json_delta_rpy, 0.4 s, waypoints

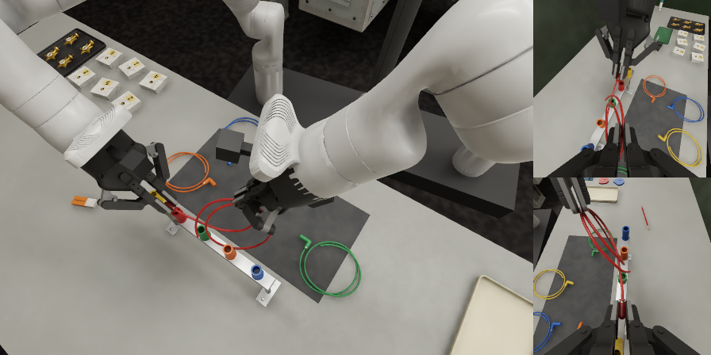R 626 -235 241, 4 51 -86, 100 -9 0, 9. L 582 -92 294, 16 -58 -80, -96 -27 0, 4. Camera 720 27 678, -41 -25 -88, -44 89 -5

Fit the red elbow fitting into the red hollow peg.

{"right": {"position": {"x": -3.3, "y": 2.3, "z": -7.5}, "rotation": {"roll": 0.6, "pitch": 0.4, "yaw": 0.0}, "grip": 0.00}, "left": {"position": {"x": 0.0, "y": 0.0, "z": -0.1}, "rotation": {"roll": 0.3, "pitch": 0.0, "yaw": -0.3}, "grip": 0.00}}
